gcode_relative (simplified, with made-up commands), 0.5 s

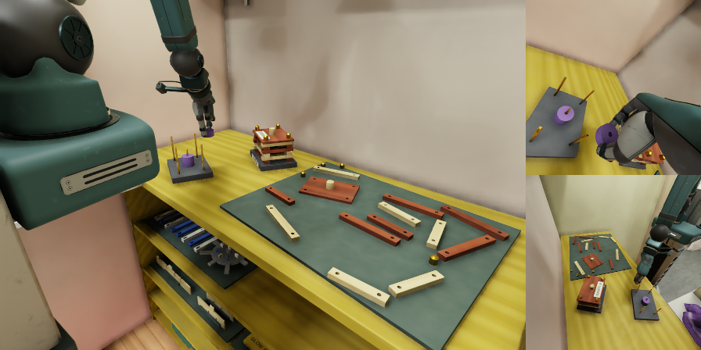R 521 222 153, 3 -5 -100, 88 48 0, 21, tips 16 21 124, 16 69 125, 7 44 63. Base. Camera -106 -461 424, 72 55 -42, 60 -80 -1

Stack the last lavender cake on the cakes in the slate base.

G91 G1 X-15.3 Y74.4 Z-29.8 A-0.4 B0.3 C8.0 S5.7
